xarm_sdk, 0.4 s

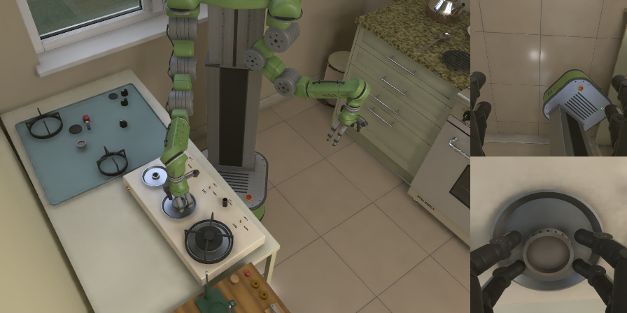R 660 -136 895, 0 0 -100, 77 64 0, 54, tips 18 -35 146, 18 35 147, -18 35 146, -18 -35 146. L 228 516 910, 0 0 -100, 66 -75 0, 126, tips 18 74 147, 18 -74 147, -18 -74 147, -18 74 147. Base. Camera 1580 127 2235, -66 -4 -75, -10 99 3
right.set_servo_cartesian([659.8, -135.5, 895.2, -179.9, 0.0, 129.7])
right.set_gripper_position(364)
right.move_thumb(18.4, -35.0, 146.5)
right.move_index(18.4, 35.0, 146.5)
right.move_middle(-18.4, 34.7, 146.3)
right.move_ring(-18.4, -34.8, 146.4)
left.set_servo_cartesian([227.9, 516.2, 910.3, -179.8, 0.1, 41.7])
left.set_gripper_position(850)
left.move_thumb(18.4, 74.0, 146.6)
left.move_index(18.4, -74.1, 146.5)
left.move_middle(-18.4, -74.1, 146.5)
left.move_ring(-18.4, 74.1, 146.5)
base.move(0.0, 0.0, 0.0)

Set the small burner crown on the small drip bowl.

right.set_servo_cartesian([656.8, -142.1, 921.3, -179.9, -0.1, 129.7])
right.set_gripper_position(369)
right.move_thumb(18.4, -35.6, 146.5)
right.move_index(18.4, 35.6, 146.5)
right.move_middle(-18.4, 35.4, 146.3)
right.move_ring(-18.4, -35.1, 146.4)
left.set_servo_cartesian([228.0, 516.3, 910.3, -179.7, 0.0, 41.7])
base.move(0.0, -0.1, 0.0)
